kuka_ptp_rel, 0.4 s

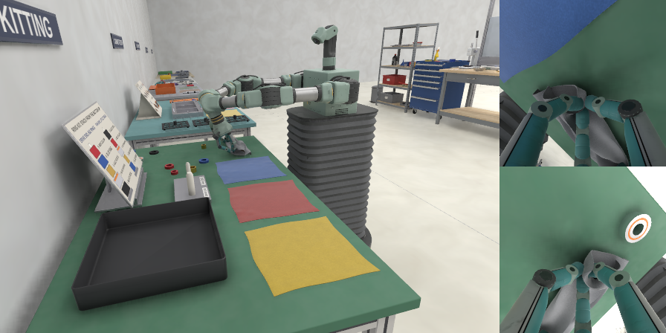R joints 93 9 -105 49 -105 118 0, 565 -90 28, -34 0 -94, -94 1 34, 0, tips 0 -7 147, 5 6 148, -9 5 145. L joints 92 7 -104 46 -109 121 -4, 566 84 28, -34 1 -94, 94 -1 -34, 3, tips 0 11 144, 6 -3 143, -10 -6 143. Torso joints 314. Base. Camera 799 1457 481, -21 -91 -37, -97 24 -5

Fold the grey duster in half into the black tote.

R: PTP_REL {A1 0.51, A2 0.07, A3 -0.14, A4 -0.02, A5 0.12, A6 0.48, A7 -0.35}
R: GRIP(10.5)
L: PTP_REL {A1 0.51, A2 0.06, A3 -0.14, A4 0.01, A5 0.11, A6 0.48, A7 -0.32}
L: GRIP(0.0)
